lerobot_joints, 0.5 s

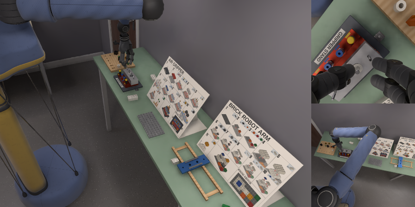R joints 90 39 -113 113 -69 -11 140, 669 -194 128, 4 0 -100, 93 37 4, 25, tips 0 -24 177, 15 23 178, -15 23 178. Torso joints 910. Base. Camera -208 -1364 1004, 54 54 -65, 73 -69 4
{"j1.pos": 90.4, "j2.pos": 39.3, "j3.pos": -112.7, "j4.pos": 112.6, "j5.pos": -68.6, "j6.pos": -10.8, "j7.pos": 140.1, "grip.pos": 17, "thumb_x.pos": 0.0, "thumb_y.pos": -24.5, "thumb_z.pos": 176.6, "index_x.pos": 15.2, "index_y.pos": 23.4, "index_z.pos": 178.4, "middle_x.pos": -15.2, "middle_y.pos": 23.3, "middle_z.pos": 177.6, "t1.pos": 910.4, "forward.pos": 0.0, "left.pos": 0.0, "turn_left.pos": 0.0}

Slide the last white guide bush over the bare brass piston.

{"j1.pos": 88.5, "j2.pos": 26.3, "j3.pos": -114.0, "j4.pos": 103.9, "j5.pos": -66.5, "j6.pos": -8.0, "j7.pos": 114.4, "grip.pos": 17, "thumb_x.pos": 0.0, "thumb_y.pos": -24.5, "thumb_z.pos": 176.5, "index_x.pos": 15.2, "index_y.pos": 23.6, "index_z.pos": 178.3, "middle_x.pos": -15.2, "middle_y.pos": 23.6, "middle_z.pos": 177.6, "t1.pos": 912.3, "forward.pos": 0.0, "left.pos": -0.1, "turn_left.pos": -0.1}
